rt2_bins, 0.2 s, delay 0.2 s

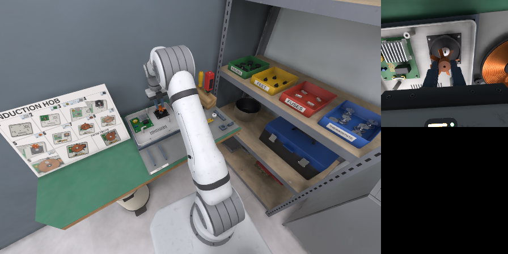R 685 6 79, -2 0 -100, 13 -99 0, 22. Base. Camera -4 118 648, 60 -27 -75, -41 -91 0

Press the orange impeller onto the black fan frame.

0 128 127 126 128 128 128 228 128 128 128
